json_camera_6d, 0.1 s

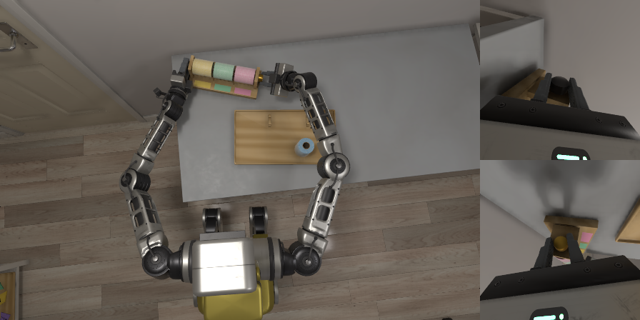R 95 -312 1099, -57 -28 77, -17 96 22, 27. L -207 -370 1114, 19 -92 36, 3 -36 -93, 33. Base. Camera 1905, -1 -16 -99
{"right": {"position": [0.095, -0.312, 1.099], "rotation": [0.806, 0.006, 0.592, -0.172, 0.960, 0.223], "gripper": 0.027}, "left": {"position": [-0.207, -0.370, 1.114], "rotation": [-0.982, -0.186, 0.039, 0.031, -0.357, -0.933], "gripper": 0.033}, "base": [0.000, 0.000, 0.000]}

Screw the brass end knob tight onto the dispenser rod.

{"right": {"position": [0.094, -0.312, 1.099], "rotation": [0.796, 0.058, 0.603, -0.186, 0.971, 0.153], "gripper": 0.042}, "left": {"position": [-0.205, -0.370, 1.113], "rotation": [-0.980, -0.195, 0.035, 0.024, -0.291, -0.956], "gripper": 0.000}, "base": [0.000, 0.000, 0.000]}
